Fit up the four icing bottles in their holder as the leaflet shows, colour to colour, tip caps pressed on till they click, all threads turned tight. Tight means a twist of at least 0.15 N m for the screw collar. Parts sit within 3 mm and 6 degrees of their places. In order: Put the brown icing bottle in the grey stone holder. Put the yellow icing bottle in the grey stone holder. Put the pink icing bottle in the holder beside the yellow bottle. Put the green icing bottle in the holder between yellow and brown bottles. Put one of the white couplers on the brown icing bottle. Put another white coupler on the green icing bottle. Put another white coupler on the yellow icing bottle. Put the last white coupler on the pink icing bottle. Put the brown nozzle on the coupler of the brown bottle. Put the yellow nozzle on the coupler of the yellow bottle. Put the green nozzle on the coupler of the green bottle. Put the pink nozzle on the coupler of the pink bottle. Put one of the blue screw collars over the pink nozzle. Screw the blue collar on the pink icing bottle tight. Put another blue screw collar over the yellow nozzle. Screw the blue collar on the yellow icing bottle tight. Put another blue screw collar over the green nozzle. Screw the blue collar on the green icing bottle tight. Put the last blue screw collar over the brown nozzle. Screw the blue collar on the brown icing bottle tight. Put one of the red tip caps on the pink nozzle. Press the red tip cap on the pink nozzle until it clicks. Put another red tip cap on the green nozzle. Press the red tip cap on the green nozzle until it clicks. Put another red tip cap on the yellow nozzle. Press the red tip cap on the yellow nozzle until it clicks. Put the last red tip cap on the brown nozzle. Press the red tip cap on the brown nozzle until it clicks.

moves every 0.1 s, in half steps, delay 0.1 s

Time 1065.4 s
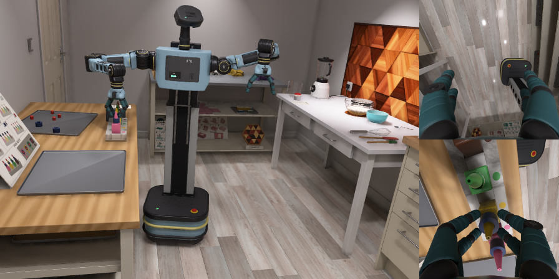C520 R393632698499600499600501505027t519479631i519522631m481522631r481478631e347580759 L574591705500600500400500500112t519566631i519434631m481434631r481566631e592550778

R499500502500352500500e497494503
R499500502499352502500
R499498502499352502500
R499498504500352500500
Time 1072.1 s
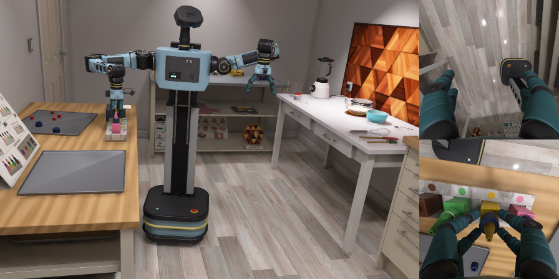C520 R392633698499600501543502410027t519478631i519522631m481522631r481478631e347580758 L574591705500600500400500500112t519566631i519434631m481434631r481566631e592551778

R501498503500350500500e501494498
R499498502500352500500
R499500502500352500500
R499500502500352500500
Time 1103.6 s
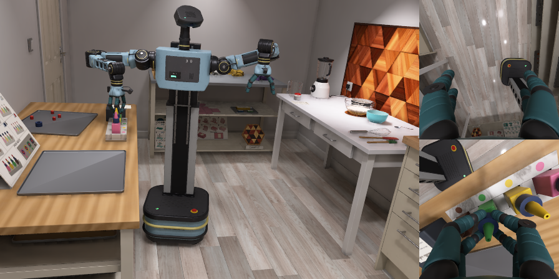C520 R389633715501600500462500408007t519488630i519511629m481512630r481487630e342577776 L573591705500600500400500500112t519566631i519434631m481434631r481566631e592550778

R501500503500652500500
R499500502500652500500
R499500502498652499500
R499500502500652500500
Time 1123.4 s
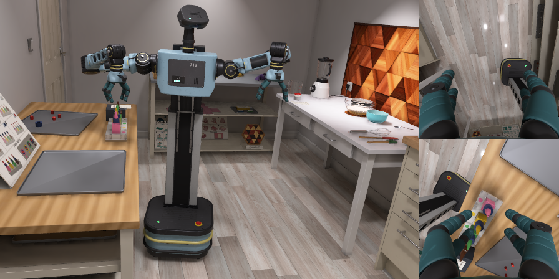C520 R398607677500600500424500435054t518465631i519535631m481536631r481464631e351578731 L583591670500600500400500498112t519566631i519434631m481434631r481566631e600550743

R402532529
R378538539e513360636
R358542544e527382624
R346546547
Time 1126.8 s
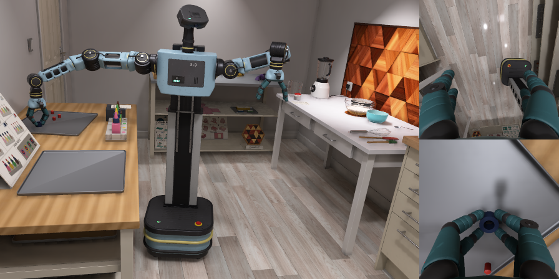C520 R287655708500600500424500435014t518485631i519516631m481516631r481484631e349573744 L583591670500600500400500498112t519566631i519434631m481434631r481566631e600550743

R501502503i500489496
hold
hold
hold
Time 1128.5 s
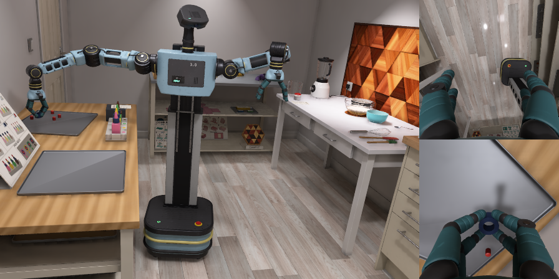C520 R287644709500600500424500435008t519488630i519511630m481512630r481487630e349568748 L583591670500600500400500498112t519566631i519434631m481434631r481566631e600550743

B480510488
B466518479
B456524473
Rt500506498i500491496m500492497r500509497 B449529468
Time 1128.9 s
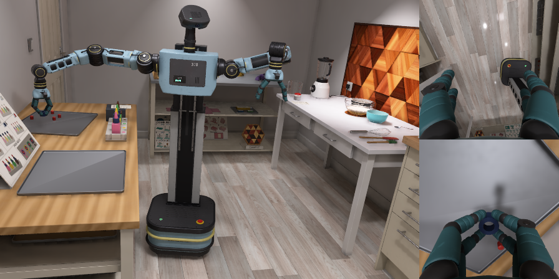C520 R289644725500600500421501438007t519488631i519511630m481513630r481487630e352568759 L583591674500600500400500502112t519566631i519434631m481434631r481566631e603551747

B447530466
B449528468
B456524472
B467518479
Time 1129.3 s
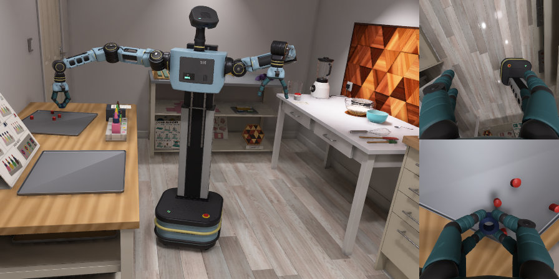C520 R299643764500600500416500446007t519488631i519511630m481512630r481487630e364568791 L587591687500600500401500511112t519566631i519434631m481434631r481566631e612550756

B481511487
hold
hold
hold
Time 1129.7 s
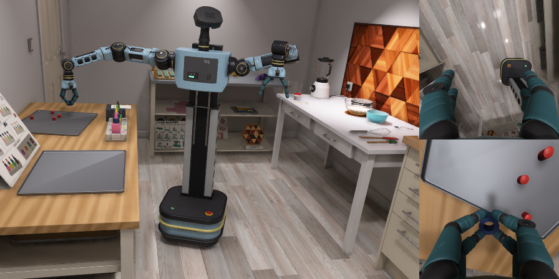C520 R303643777500600499414500449007t519488631i519512630m481512630r481487630e370568805 L588591691500600500401500515112t519566631i519434631m481434631r481566631e617550759

hold
hold
hold
hold
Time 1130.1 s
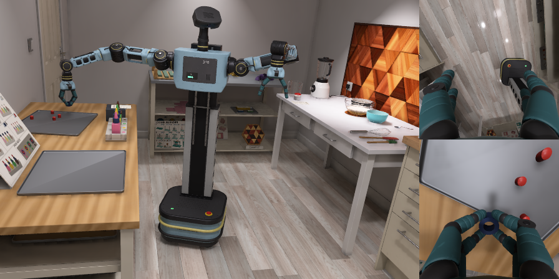C520 R302644776500600500414500449007t519488631i519512630m481512630r481487630e370568805 L588591690500600500401500515112t519566631i519434631m481434631r481566631e617550759

hold
hold
hold
hold
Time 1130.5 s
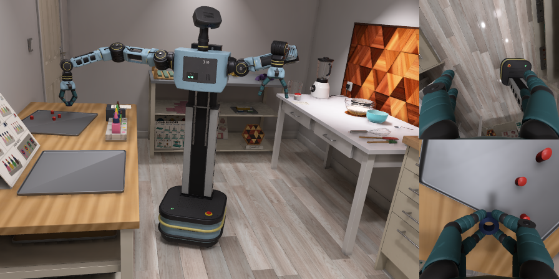C520 R302644776500600500414500449007t519488631i519512630m481512630r481487630e370568805 L588591690500600500401500514112t519566631i519434631m481434631r481566631e617550759

R526488490500488500500
R553480473500472500500
R584468454500448500500
R609458441500430500500
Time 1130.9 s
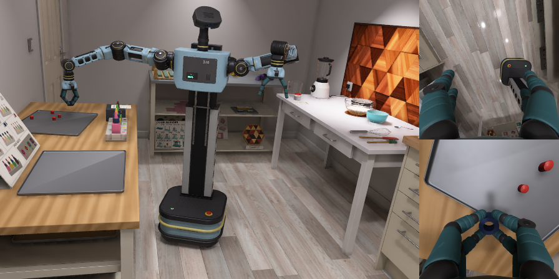C520 R306642774500600500419500441007t519488631i519512630m481512630r481487630e371566807 L587591690500600500401500514112t519566631i519434631m481434631r481566631e617550759

R625452431498410499500t500507497i500489496m500490496r500510496
R635450428499396497500i500488495m500488495r500512495
R635450428499388497500t500508497i500487495
R630450428501384498500
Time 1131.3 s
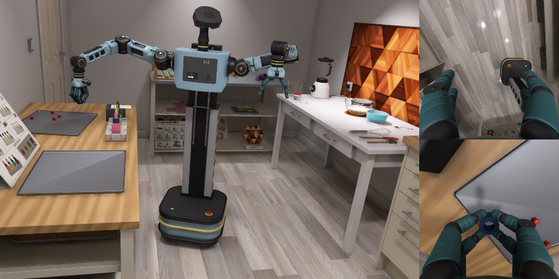C520 R326635762499600500457500410006t519489630i519511630m481512630r481487630e375557816 L588591690500600500401500514112t519566631i519434631m481434631r481566631e617550759

R628452430501384498500
R625452431501384498500t499507497
R626452429499384496500
R628452430499384496500
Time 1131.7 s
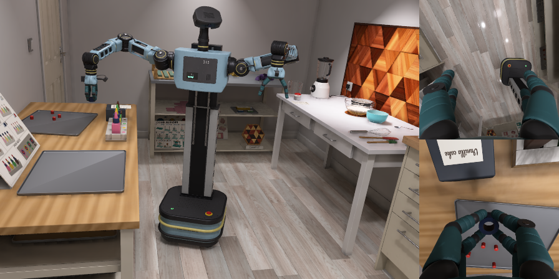C520 R346627751499600500521500402005t519489630i519511630m481512630r481487630e377554819 L588591690500600500401500514112t519566631i519434631m481434631r481566631e617550759

R628452430501388498500t499506497i500489495m500490495r500511495
R627454432501394498500
R618460435501406498500
R607468442499422497500i500488494m500489495r500512495
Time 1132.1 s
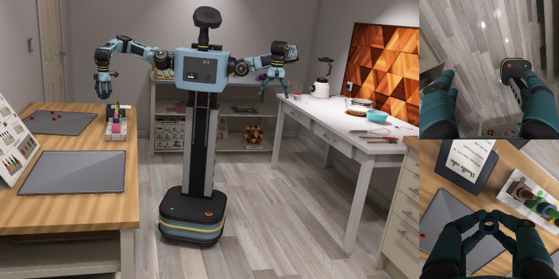C520 R367620739499600500574501433006t519489630i519511630m481512630r481488630e375557816 L588591690500600500401500514112t519566631i519434631m481434631r481566631e617550759

R589478451499438497500t500507497m500488495
R574490461499454497500
R551504472501470498500i500488495
R533514483501482498500t499506498i500490496m500491496r500510496
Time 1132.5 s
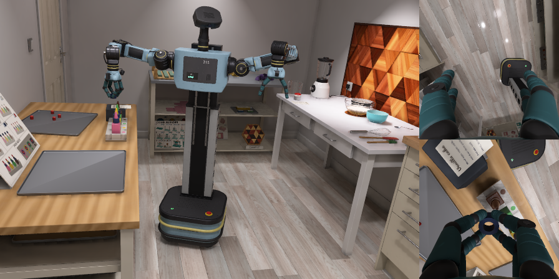C520 R381616731500600500593500462005t519489630i519511630m481512630r481488630e371563807 L588591690500600500401500514112t519566631i519434631m481434631r481566631e617550759

R515514492t499504499i500492497m500493498r500508497
R506508500
R501502503498500499500
Rm500492497
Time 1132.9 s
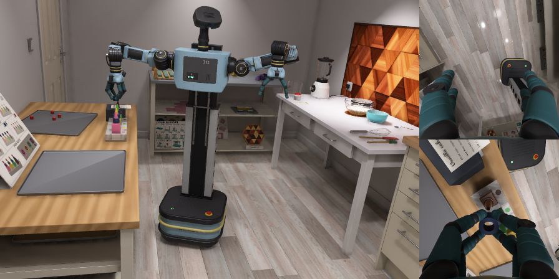C520 R384618729500600501595500468006t519489630i519511630m481512630r481487630e370565804 L588591690500600500401500514112t519566631i519434631m481434631r481566631e617550759

hold
hold
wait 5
R505504518
R509508530
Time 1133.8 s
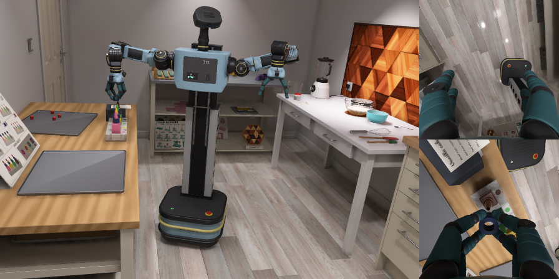C520 R384618729500600500595500467006t519489630i519511630m481512630r481487630e370565804 L588591690500600500401500514112t519566631i519434631m481434631r481566631e617550759

R510510533
R507512525
R504524514
R500538506
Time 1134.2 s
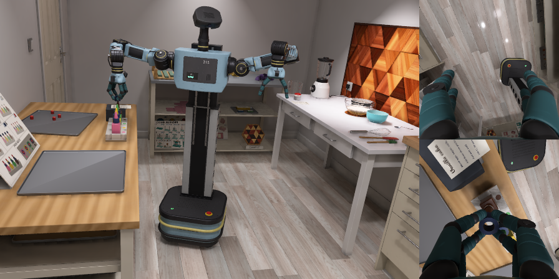C520 R386620733500600500595500467006t519489630i519511630m481512630r481487630e371562808 L588591690500600500401500514112t519566631i519434631m481434631r481566631e617550759

R501548503
R499546502
R501536503t500506498i500490496m500490496r500509497
R501526503500500500500t500507497i500489495m500489495r500511496
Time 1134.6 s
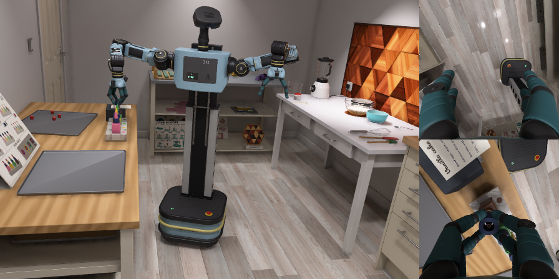C520 R386627734500600500595500467006t519489630i519511630m481512630r481487630e371562808 L588591690500600500401500514112t519566631i519434631m481434631r481566631e617550759

R501518503t500505498i500492497m500492497r500508497
R501514503
R499512502t499504498
R499510502m500493497
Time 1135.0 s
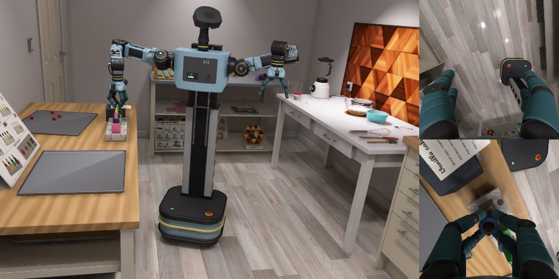C520 R386631734501600500595500467006t520489630i519511630m481512630r481487630e371562808 L588591690500600500401500514112t519566631i519434631m481434631r481566631e617550759

hold
hold
Rt499506498i500490496m500491496r500510496
R499502502t499505499i500492497m500492497r500508497
Rt499505498i500491496r500509496
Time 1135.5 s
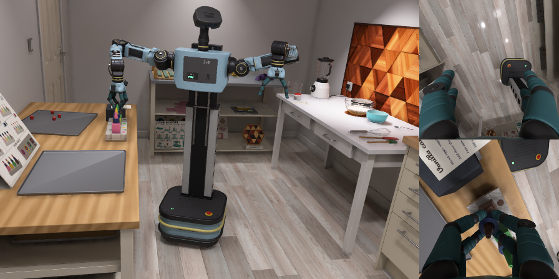C520 R386632734500600500595500467006t519489630i519511630m481512630r481487630e371562807 L588591690500600500401500514112t519566631i519434631m481434631r481566631e617550759

Rt499506498i500489496m500490496r500510496
R499502502500514500500t500507497i500487495m500488495r500513495
R499502502500542500500
R499502502500576500500
R499502502500608500500t499507497r500512495
R499502502500628500500e499504502
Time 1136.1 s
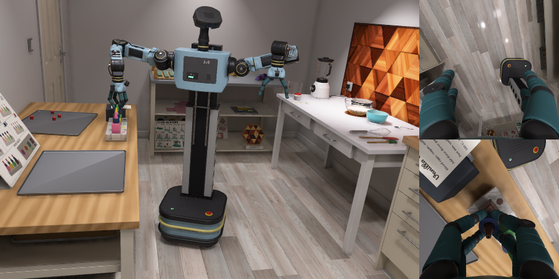C520 R386632734500600500587500451005t519489630i519511630m481512630r481488630e371562807 L588591690500600500401500514112t519566631i519434631m481434631r481566631e617550759

R499502502500638500500
R499502502500642500500
R499502502500642500500
R499502502500642500500
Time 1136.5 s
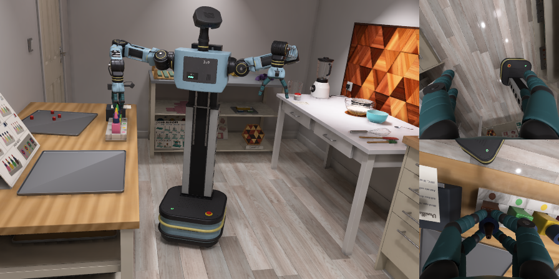C520 R386632734500600500531500405005t519489630i519511630m481512630r481488630e371562808 L588591690500600500401500514112t519566631i519434631m481434631r481566631e617550759

R499502502500642500500
R499502502500642500500
R499502502500644500500
R499502502500644500500
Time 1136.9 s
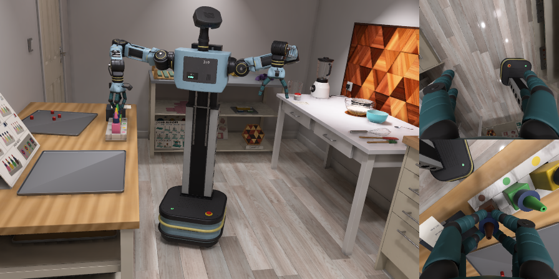C520 R386632734500600500453500412005t519489630i519511630m481512630r481488630e371562807 L588591690500600500401500514112t519566631i519434631m481434631r481566631e617550759

R499502502500644500500e499506497
R499502502500642500500
R499502502500642500500
R499502502500642500500
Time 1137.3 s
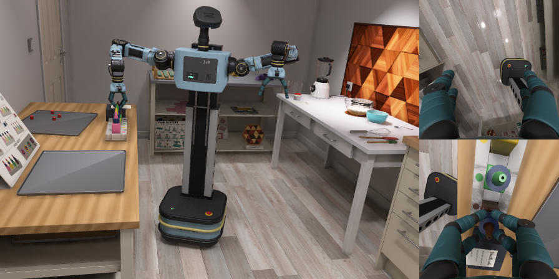C520 R386632734500600500404500473005t519489630i519511630m481512630r481488630e371562807 L588591690500600500401500514112t519566631i519434631m481434631r481566631e617550759

R499502502499642502500
R499502502499642502500
R499502502500642500500
R500502500500620500500
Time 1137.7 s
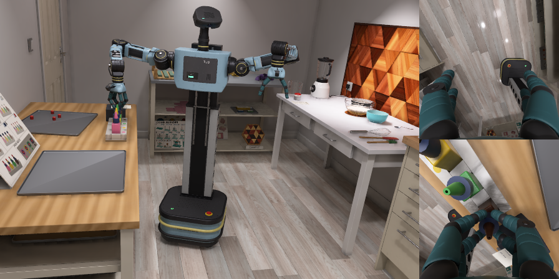C520 R386632734499600500413499550005t519489630i519511630m481512630r481488630e371562807 L588591690500600500401500514112t519566631i519434631m481434631r481566631e617550759

R500502500500576500500
hold
hold
hold
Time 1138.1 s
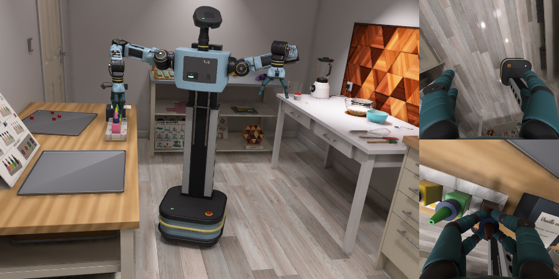C520 R386632733500600500450499587005t519489630i519511630m481512630r481488630e371562807 L588591690500600500401500514112t519566631i519434631m481434631r481566631e617550759

hold
R499500502
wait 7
Rm500489495
R499500502500498500500t500503499i500494498m500495498r500506498
R499502502500490500500t500499500i500501500m500501500r500499500
R499502502498462499500t500497500i500502500m500502500r500497500
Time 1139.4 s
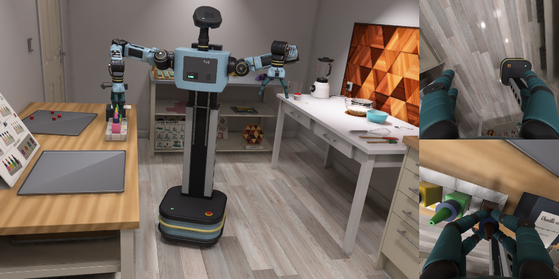C520 R386632733499600500451499587005t519489630i519511630m481512630r481488630e371562807 L588591690500600500401500514112t519566631i519434631m481434631r481566631e617550759

R499502502498428499500t500496500i500504500m500504500r500496500
R499502502500394500500t499492500i500509500m500508500r500492500
R501500503500370500500t499490501i500510500m500510501r500491501
R502500501500358500500t499490501m500508501r500492501
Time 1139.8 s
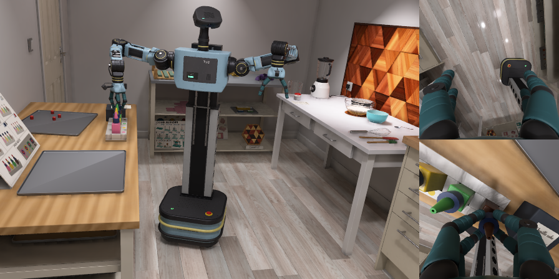C520 R385632734500600500426500567014t519485630i519515631m481516630r481483630e371562807 L588591690500600500401500514112t519566631i519434631m481434631r481566631e617550759

R501498503500352500500t500496500i500503500m500503500r500498500
R499498502500350500500t500500501
R499498502500350500500t500502500m500499500
R499500502501350498500r500501500
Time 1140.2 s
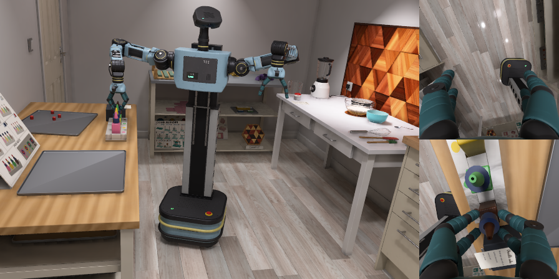C520 R386632734499600500400499491029t519477631i519522631m481522631r481477631e371561807 L588591690500600500401500514112t519566631i519434631m481434631r481566631e617550759

R499500502501352498500
R499500502500352500500
R501498503500352500500e499508497
R501498503500350500500
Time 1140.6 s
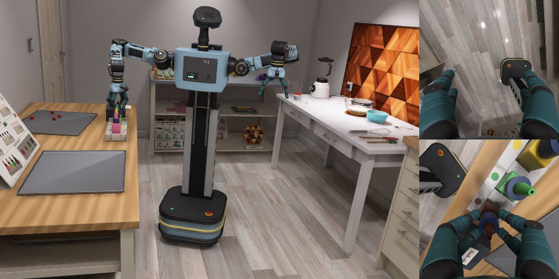C520 R386632733500600500441500419027t519478631i519522631m481522631r481478631e371561807 L588591690500600500401500514112t519566631i519434631m481434631r481566631e617550759

R501498503500350500500
R499500502500350500500
R499500502500350500500
R500500500500352500500
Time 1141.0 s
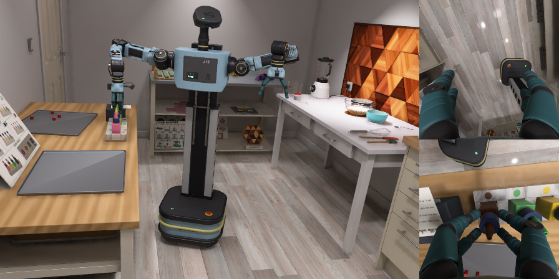C520 R386632734500600500522500402027t519478631i519522631m481522631r481478631e371562807 L588591690500600500401500514112t519566631i519434631m481434631r481566631e617550759

R502498501500352500500
R501498503500352500500
R501498503500350500500
R499500502500350500500
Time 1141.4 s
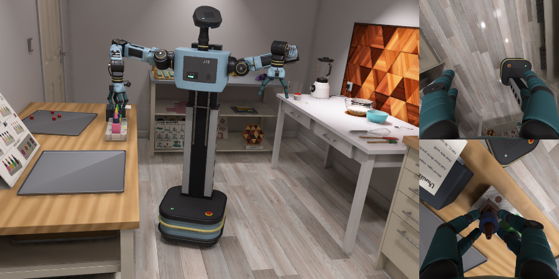C520 R386632733500600500587500451027t519478631i519522631m481522631r481478631e371562807 L588591690500600500401500514112t519566631i519434631m481434631r481566631e617550759

R499500502500350500500
R499500502500350500500e499512497
R499498502500352500500
R501498503500352500500
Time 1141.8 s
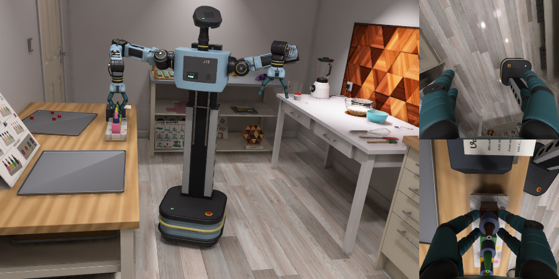C520 R386632733500600500594499534027t519478631i519522631m481522631r481478631e371562807 L588591690500600500401500514112t519566631i519434631m481434631r481566631e617550759

R501498503500352500500
R501500503500350500500
R499500502498358499500
R499498502498398499500
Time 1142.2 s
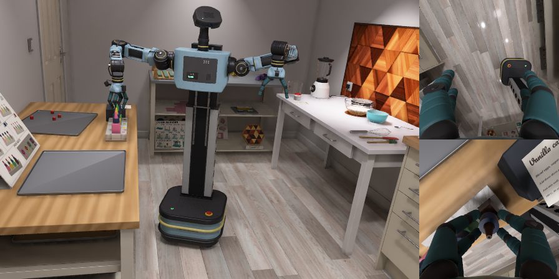C520 R386632734500600501537499593027t519478631i519522631m481522631r481478631e371563807 L588591690500600500401500514112t519566631i519434631m481434631r481566631e617550759

R499498502497444501500
hold
hold
hold
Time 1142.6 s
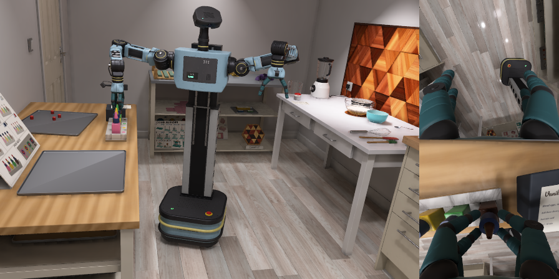C520 R386632733500600500493500600027t519478631i519522631m481522631r481478631e371563807 L588591690500600500401500514112t519566631i519434631m481434631r481566631e617550759

hold
R499500502500502500500t500509500i500490500m500495500r500510500
R499500502500508500500
R501500503500526500500t500505500i500496500r500505500
R501500503500550500500t500503500i500496500m500495500r500504500
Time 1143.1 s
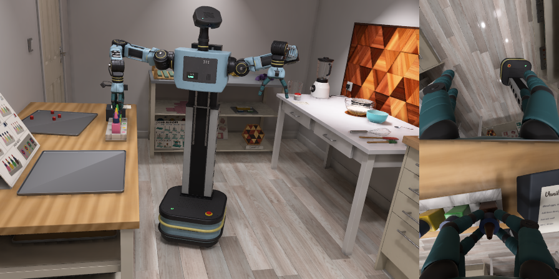C520 R386632733499600500495500600013t519486631i519515631m481518631r481485631e371563807 L588591690500600500401500514112t519566631i519434631m481434631r481566631e617550759

R501500503500586500500t500502500i500501500m500496500r500499500
R499500502500618500500m500495500
R499500502500640500500t500503499i500495498m500496498r500505498
R499500502500650500500t500506497i500489495m500491496r500512495
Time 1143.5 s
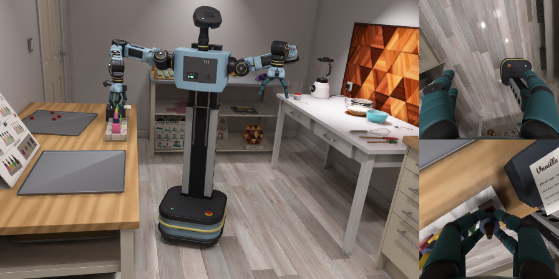C520 R386632734499600500543500590013t519487631i519516631m481515631r481485631e371562807 L588591690500600500401500514112t519566631i519434631m481434631r481566631e617550759

R501500503500652500500t500509496i500485494m500487494r500516494
R501500503500652500500i500487495
R501498503500652500500r500512495
R501498503500652500500
